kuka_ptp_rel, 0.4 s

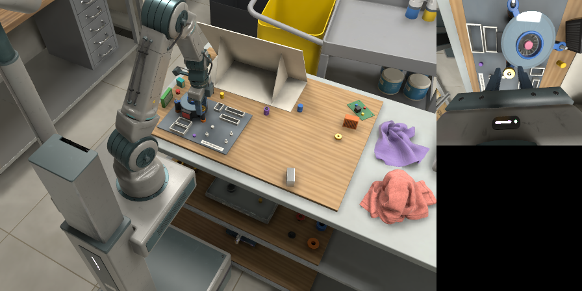R joints 16 24 19 130 -17 28 -81, 438 6 93, 0 0 -100, 99 14 0, 36. Torso joints 524. Base. Camera -474 -606 1180, 55 33 -77, 48 -88 -3

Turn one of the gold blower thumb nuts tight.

PTP_REL {A1 0.56, A2 0.08, A3 0.39, A4 -0.13, A5 0.25, A6 0.24, A7 -10.06}
GRIP(10.2)
